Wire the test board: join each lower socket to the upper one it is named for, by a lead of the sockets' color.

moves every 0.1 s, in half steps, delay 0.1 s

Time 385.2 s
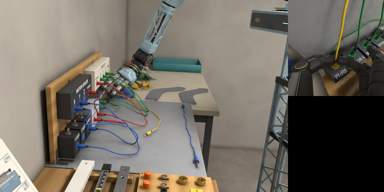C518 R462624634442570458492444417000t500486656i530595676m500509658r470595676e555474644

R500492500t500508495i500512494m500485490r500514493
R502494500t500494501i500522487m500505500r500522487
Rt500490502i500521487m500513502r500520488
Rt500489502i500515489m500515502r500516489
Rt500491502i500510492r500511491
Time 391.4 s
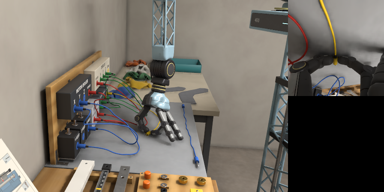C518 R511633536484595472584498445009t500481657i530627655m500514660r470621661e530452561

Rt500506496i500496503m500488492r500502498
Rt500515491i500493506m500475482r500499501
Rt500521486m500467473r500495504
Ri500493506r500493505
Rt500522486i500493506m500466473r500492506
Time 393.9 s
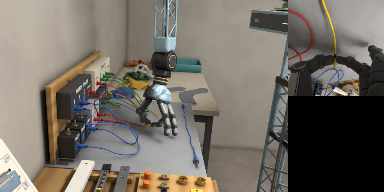C518 R512625537484595472584498445004t500483657i530598675m500511660r470593677e532444563

R534440533494508491500t500511494m500481488e521442575
R544428550493512487500r500501500e530436596
R539438553493512485500t500514492m500478485e533446609
R526460550493512487500t500516490m500475481e529472608
R516480546493512489500t500518488m500472478e524492607
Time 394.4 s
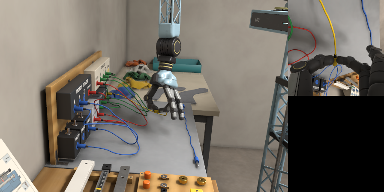C518 R521610546489595469578489439004t500483657i530595676m500510660r470594677e537431581

R514484544493512489500t500520487m500469475e526498605
R513484546494512491500t500517489i500497501m500472479r500498501e527496590
R514484552492512492500t500514492i500493503m500477484r500494502e521490547
R515486556492514490500t500511494m500481488e510482500
R515486556492516490500t500510494i500498501m500483489r500498501e504482483
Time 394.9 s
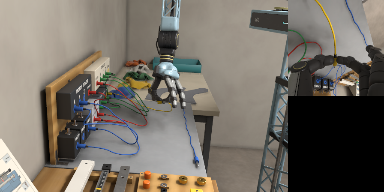C518 R524605559493593465570480431004t500483657i530592677m500511660r470592677e544428602

R515484568491518488500i500502499r500502499e505482493
R518478590489522486500i500504498r500503499e510486510
R521476604486526485500t500511493i500504498m500481487r500503499
R522476606484528485500r500503499
R517474603482528486500t500514492i500502499m500478485
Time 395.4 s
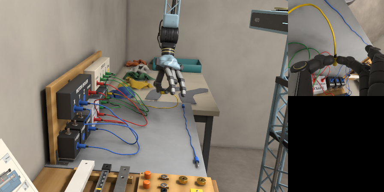C518 R529600580496590457552465422004t500483657i530592677m500511660r470592677e547423603

R511474604481526488500t500516490m500475481
R501478602479526488500t500518488m500471478
R487480597477528487500t500520487m500469475e514528562
R468482587475526489500t500522485m500466472e512538563
R451486581473524490500e509546557
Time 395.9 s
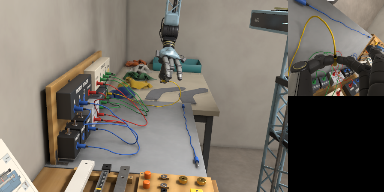C518 R530593606493581442526446420004t500483657i530594676m500511660r470594677e551426617

R431490567472524492500
R414492554472522494500m500466471
R405496544472520496500
R402498537475518497500
R406500527477516499500
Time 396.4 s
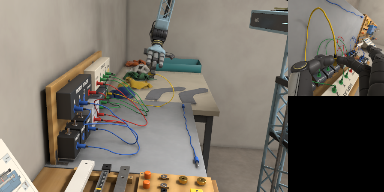C518 R512590623486566426505426433004t500484657i530594676m500511660r470594677e551442630

R410500520479514499500
R414500511484512500500
R419502506488510501500e497554513
R422504501490510500500e496552509
R428504500492508500500e495548503
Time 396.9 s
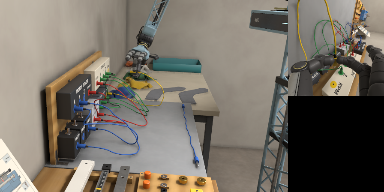C518 R489589628480553418496416446004t500484657i530594676m500511660r470594677e550459635

R448502497494506501500
R474500496
R493500497
Rt500519487i500498501m500470476r500498500
Rt500516490i500493503m500474481r500494502
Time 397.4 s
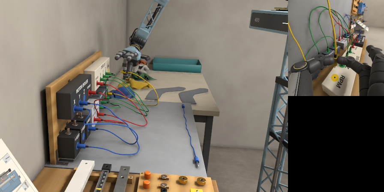C518 R479590628477550416494413450004t500484657i530594676m500511660r470594677e549467635

Rt500513492i500492503m500478485r500493503
Rt500509494i500496502m500483489r500496502
R500500498i500502500r500501500
Rt500510494i500505498r500504498
hold
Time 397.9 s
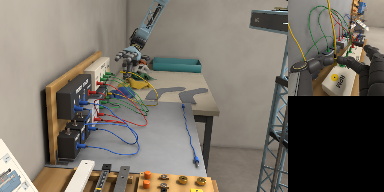C518 R479590628476550416494413450004t500483657i530589679m500511660r470588679e549467636

Ri500503498r500504498
hold
R496498501
R481496506498498500500
R468496511496494501500
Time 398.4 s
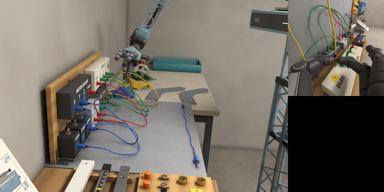C518 R478590628476550416494413450004t500483657i530593676m500511660r470593677e549467635

R462496513496492501500
R462496513496494501500t500511493i500501500m500481487r500501500
R468498505498496500500t500511494m500482488
R475500499498498500500t500512493m500479486
R480502494t500510494m500483489
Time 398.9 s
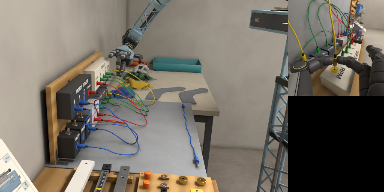C518 R469589631481547414497412453004t500483657i530594676m500511660r470594676e548479635

R484504493
R487504495
R489502496
hold
hold
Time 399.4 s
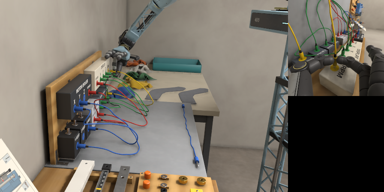C518 R465590630481547413497412453004t500483657i530594676m500511660r470594677e547483634

Rt500513492m500479485
Rt500515491m500475482
Rt500518489m500472479
Rt500520487m500469475
R496500501t500522484m500466471
R493498504
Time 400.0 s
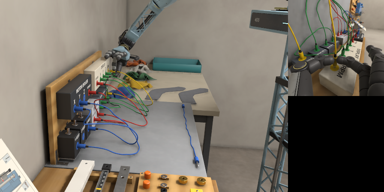C518 R465590630481546414497412453004t500483657i530594676m500511660r470594677e547483634

R491498506t500522485
R489498505
R491496504
hold
hold
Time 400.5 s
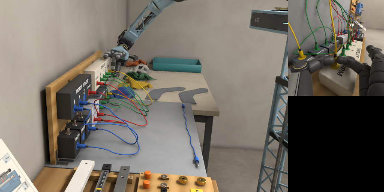C518 R464590630481546413497412453004t500484657i530594676m500511660r470594677e547485634

R485498505
R479498505
R480498504
hold
hold
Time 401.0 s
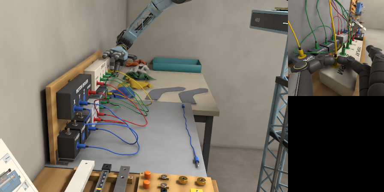C518 R462590630482546413497412453004t500484657i530594676m500511660r470594677e547488634

R484498504
R480498504
hold
hold
R490496502500500500500t500517489m500472479
